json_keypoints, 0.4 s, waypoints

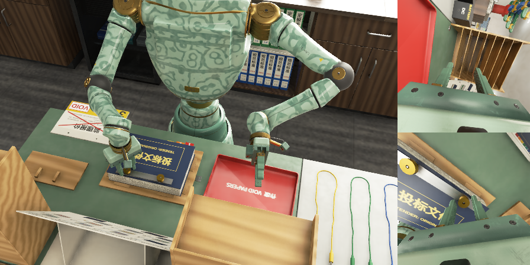R 543 -142 81, -1 0 -100, 72 -69 0, 35. L 540 301 143, 97 10 -20, 20 1 98, 50. Base. Camera 1254 255 1147, -65 -13 -75, -20 98 0
{"right": {"points": [544.4, -141.2, 201.3, 523.3, -122.6, 81.4, 563.4, -161.0, 81.2]}, "left": {"points": [423.5, 288.5, 167.1, 547.5, 300.9, 177.5, 533.5, 300.2, 109.0]}, "base": [0.0, 0.0, 0.000]}

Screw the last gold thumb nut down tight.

{"right": {"points": [544.2, -140.4, 200.9, 533.5, -138.8, 81.0, 553.4, -143.6, 80.9]}, "left": {"points": [423.5, 288.6, 167.3, 547.5, 300.9, 177.7, 533.6, 300.3, 109.2]}}
